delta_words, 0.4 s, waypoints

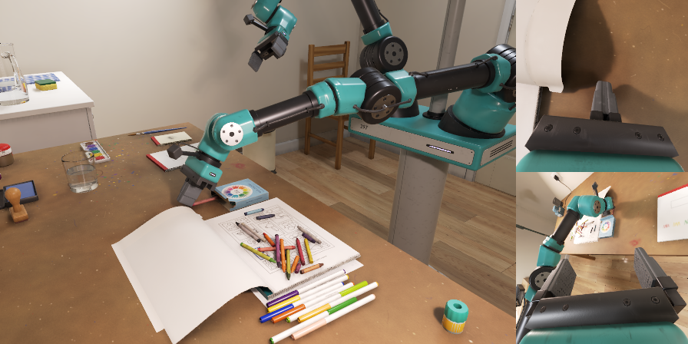R 20 174 1226, -31 47 -83, -67 51 54, 94. L -179 447 832, -49 80 -34, -56 0 83, 0. Camera 472, -1 41 91, 100 1 0

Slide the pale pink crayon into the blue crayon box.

R right 0 L right 24 down 2 away 15 tipaway 6 tipright 8
